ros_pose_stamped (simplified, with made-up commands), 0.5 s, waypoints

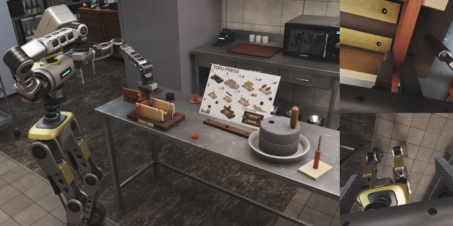R 302 -157 1261, 0 0 -100, 0 -100 0, 110. L 449 290 936, 0 0 -100, -88 47 0, 11. Base. Camera 961 -1462 1760, -19 87 -45, 98 19 -6
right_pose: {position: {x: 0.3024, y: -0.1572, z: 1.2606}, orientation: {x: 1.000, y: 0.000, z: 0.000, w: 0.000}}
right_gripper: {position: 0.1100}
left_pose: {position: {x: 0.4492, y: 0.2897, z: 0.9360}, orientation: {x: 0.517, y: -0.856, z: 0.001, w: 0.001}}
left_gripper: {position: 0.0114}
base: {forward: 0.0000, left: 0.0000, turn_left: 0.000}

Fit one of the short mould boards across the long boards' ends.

left_pose: {position: {x: 0.4493, y: 0.2897, z: 0.9351}, orientation: {x: 0.517, y: -0.856, z: 0.001, w: 0.001}}
left_gripper: {position: 0.0384}
